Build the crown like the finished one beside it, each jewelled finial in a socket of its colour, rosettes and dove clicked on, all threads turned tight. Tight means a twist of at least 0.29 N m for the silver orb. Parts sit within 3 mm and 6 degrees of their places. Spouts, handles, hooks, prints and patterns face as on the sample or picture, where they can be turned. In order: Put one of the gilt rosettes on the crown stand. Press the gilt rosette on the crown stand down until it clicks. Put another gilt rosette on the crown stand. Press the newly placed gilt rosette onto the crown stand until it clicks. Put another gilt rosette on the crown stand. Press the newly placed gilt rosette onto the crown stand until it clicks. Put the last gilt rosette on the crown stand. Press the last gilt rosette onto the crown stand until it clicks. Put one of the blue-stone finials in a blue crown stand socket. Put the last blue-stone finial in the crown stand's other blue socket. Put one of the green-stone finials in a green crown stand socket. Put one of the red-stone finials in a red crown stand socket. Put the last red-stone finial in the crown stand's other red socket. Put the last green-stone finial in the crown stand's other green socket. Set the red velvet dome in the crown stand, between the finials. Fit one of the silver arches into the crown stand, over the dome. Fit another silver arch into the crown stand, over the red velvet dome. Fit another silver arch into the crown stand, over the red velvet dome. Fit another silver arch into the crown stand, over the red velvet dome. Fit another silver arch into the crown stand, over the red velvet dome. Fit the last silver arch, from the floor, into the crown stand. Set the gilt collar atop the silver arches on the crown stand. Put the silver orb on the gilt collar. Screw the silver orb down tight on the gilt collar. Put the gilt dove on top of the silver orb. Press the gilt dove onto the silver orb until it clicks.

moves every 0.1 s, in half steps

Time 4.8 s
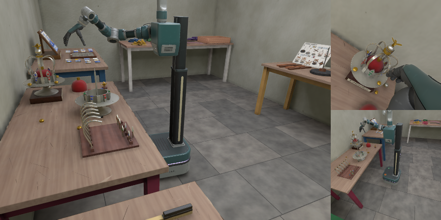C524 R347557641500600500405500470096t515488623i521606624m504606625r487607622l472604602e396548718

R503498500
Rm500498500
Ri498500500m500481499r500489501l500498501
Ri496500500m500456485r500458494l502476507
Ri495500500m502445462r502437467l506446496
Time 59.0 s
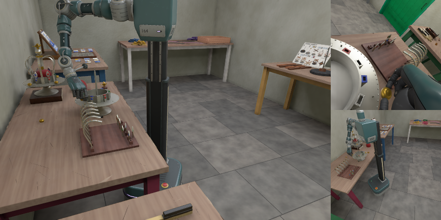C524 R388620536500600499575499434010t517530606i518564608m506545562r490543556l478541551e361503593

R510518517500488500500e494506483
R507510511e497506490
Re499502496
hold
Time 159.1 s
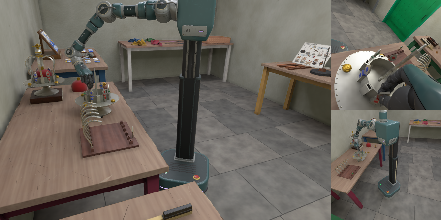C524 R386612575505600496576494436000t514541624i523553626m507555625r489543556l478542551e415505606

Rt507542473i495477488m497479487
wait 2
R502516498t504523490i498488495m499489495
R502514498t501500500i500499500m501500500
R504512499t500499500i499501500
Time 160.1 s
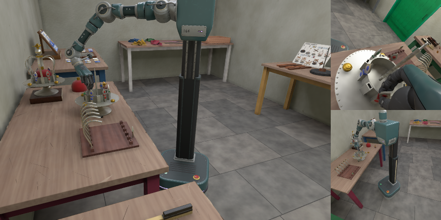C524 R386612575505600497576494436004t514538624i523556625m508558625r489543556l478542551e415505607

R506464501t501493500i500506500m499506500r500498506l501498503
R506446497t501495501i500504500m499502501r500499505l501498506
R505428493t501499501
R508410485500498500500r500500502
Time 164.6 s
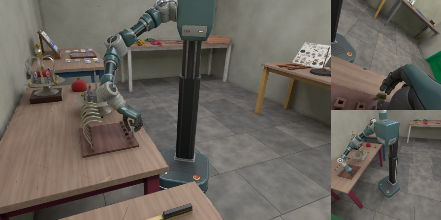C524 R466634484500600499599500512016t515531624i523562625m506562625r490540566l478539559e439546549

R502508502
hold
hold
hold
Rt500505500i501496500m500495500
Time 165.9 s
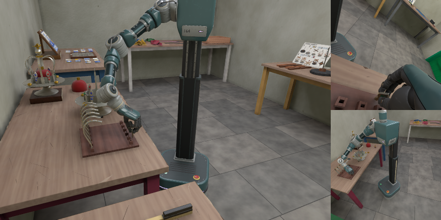C524 R466635484500600499599500512001t515538624i524555625m507554626r490540566l479539559e439547549

Rt502517493i498492497m499492496
R504496501m499491496r500500497l501500497
R504490501t501516494r500500497
R502480502l500500498
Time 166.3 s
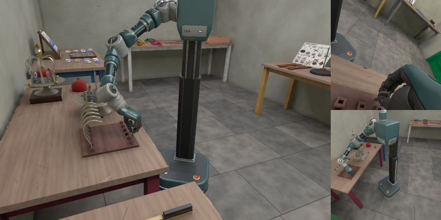C524 R466634484500600499599500512000t515539624i523555625m506553625r490540562l479539555e439546549

R502470502r500500497l500500498
R502464502
R502462502r500501497l500501498
R502466500
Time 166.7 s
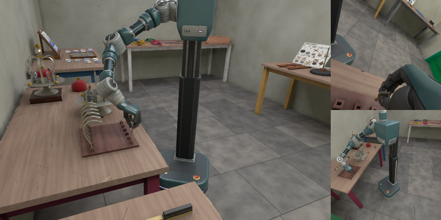C524 R466628484500600499599500512000t515539624i523555625m506553625r490540559l479539553e435543551

R502474500
R504484503r500501498l500501499
hold
hold
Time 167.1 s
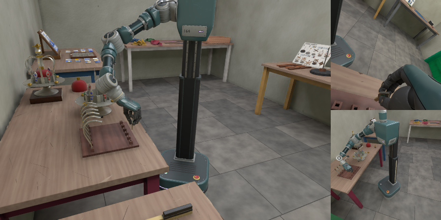C524 R466624484500600499599500512000t515539624i523555625m506553625r490542556l478541552e434541552

Rt501516494r500502499l500501499
hold
R490492511
R470482530500498500500
R449472550500496498500
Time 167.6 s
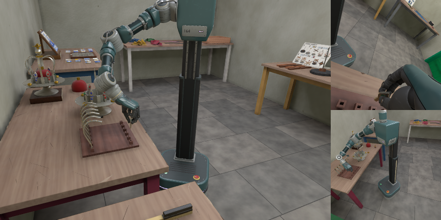C524 R463622487500600499599500512000t515539624i523555625m506553625r490543556l478542551e431540555

R435464564500492498500
R426458571500490498500
R421454574500490498500
R419454578502490498500
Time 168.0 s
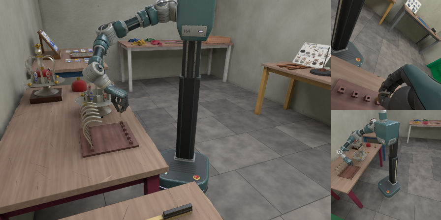C524 R449615500501600499598499518000t515539624i523555625m506553625r490543556l478542551e422532568

R417454578502488498500
R417456578503488496500
R417454578503488496500
R417454578500488498500
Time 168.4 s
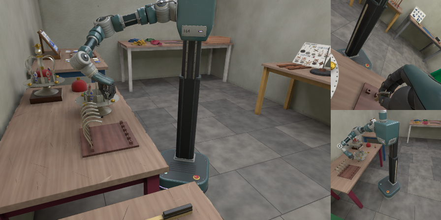C524 R430605516504600500596497526000t515539624i523555625m506553625r490543556l478542551e416523581

R419454578500490498500
R419456578502490498500
R417458578502488498500
R417466578502488498500
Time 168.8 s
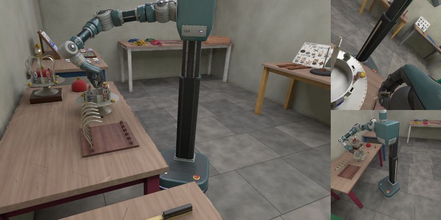C524 R409595535505600500593495536000t515539624i523555625m506553625r490543556l478542551e414515591

R417478576502490498500
R424496573502490498500
R430518567502492498500
R442536555
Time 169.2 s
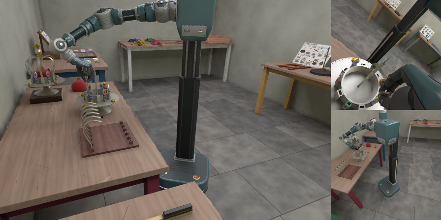C524 R391594551507600502590493542000t515539624i523555625m506553625r490543556l478542551e414514593

R458544543500496500500
R474538529
R485526518
R495516509
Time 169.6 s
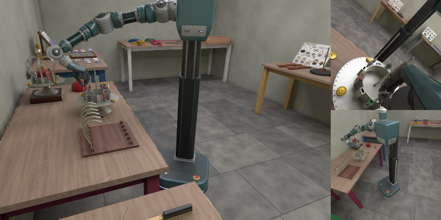C524 R384602557508600502590492543000t515539624i523555625m506553625r490543556l478542551e415519589

Rt500515494
R504500503502500502500
hold
hold
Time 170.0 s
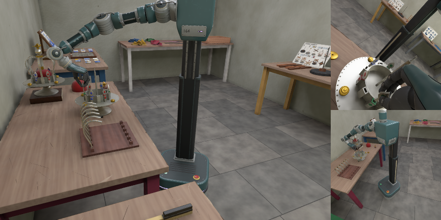C524 R383604558507600503590493543000t514539624i523555625m506553625r490543556l478542551e415520588

R504498501
R506502499
R506504499
R506506501500502502500
R504506501
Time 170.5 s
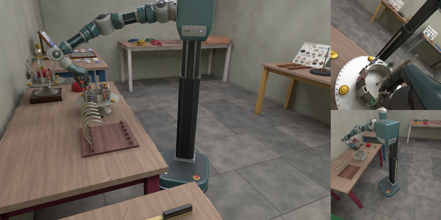C524 R384605557507600503590493543000t514539624i523555625m506553625r490543556l478542551e415521588

R504504503
R504502503
R504502503
R504504501
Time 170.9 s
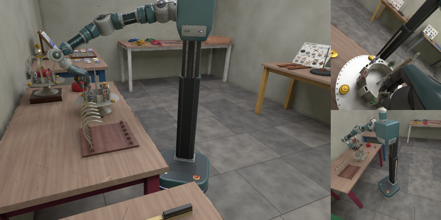C524 R384606558506600502590493543000t514539624i523555625m506553625r490543556l478542551e416521587

R504504501
R504498503
hold
hold
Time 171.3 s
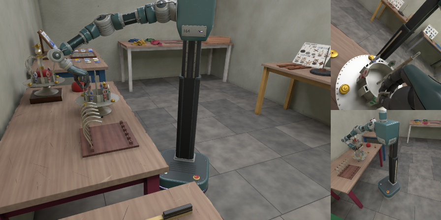C524 R384606557506600503590493543000t514539624i523555625m506553625r490543556l478542551e416522587

hold
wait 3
R506498501
R508498501
R506500501
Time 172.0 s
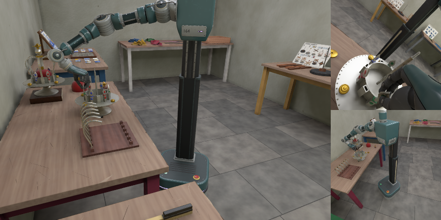C524 R384606557506600503590493543000t514539624i523555625m506553626r490543556l478542551e416521587

R506502501
hold
R504502503
hold
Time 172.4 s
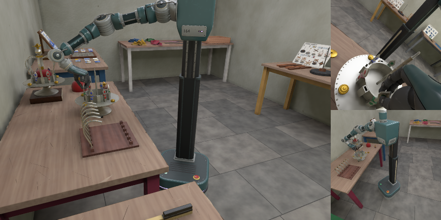C524 R384606557506600503590493543000t514539624i523555625m506553626r490543556l478542551e416522587

hold
Rt501519493i498490496m500489494
R504506501t503532484i497483492m499483489r500499501l501500501
R504510501t505539477i496479489m498479486
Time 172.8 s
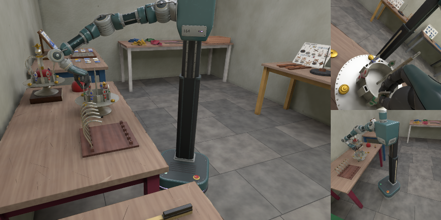C524 R384607557506600503590493542000t515540624i525554625m507553625r490543556l478542551e416522587

R504514501t505540476r499500500
R504518503i493482490
R502522500t506539477i495480490m498478486l500500499
R502526500t508540476i496480490m498479487
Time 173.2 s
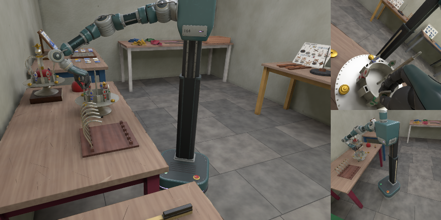C524 R384607558506600502590493542000t514541623i524554625m506554625r490543556l478542551e416523586

R502500500500500500500
R504486501500500500500
Rt504532480m499476485
Rt505533478m499477486
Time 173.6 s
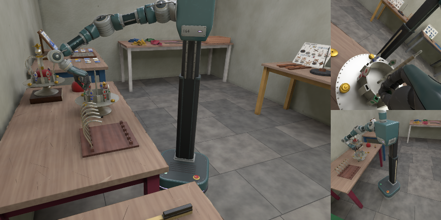C524 R384607557506600502590493543000t516548621i524551624m505554626r490543556l478542551e416522587

hold
hold
R504492501t505530481i496484492m499479487
R506486501t503524486i496487494m499482489
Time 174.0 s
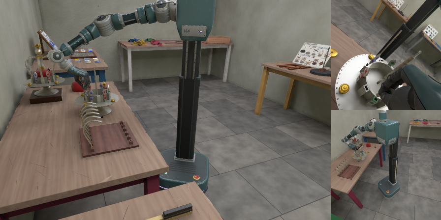C524 R384607557506600502590493543000t516547621i523552624m505554626r490543556l478542551e416522587

R506482503t502520489i497489495m500484491
R504484503t502517491i499489495m499486492
R504488503t502515493i500490496m500487493
Rt502513494i499491496m503490494
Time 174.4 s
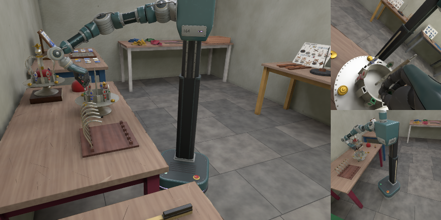C524 R384604557506600502590493543000t515548621i523552624m501551625r490543556l478542551e415520589

Rt502511495i498492497m504492496
Rt501511495i498493497
Rt500510496
hold
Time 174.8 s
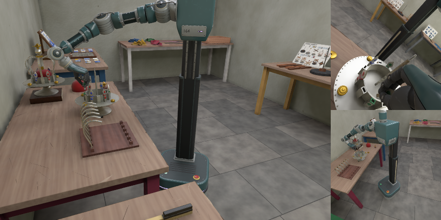C524 R384604557506600502590493543000t518546622i524553625m506553626r490543556l478542551e415520589

hold
hold
Rt499510496i498493497
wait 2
R504500503
R502502502500502500500
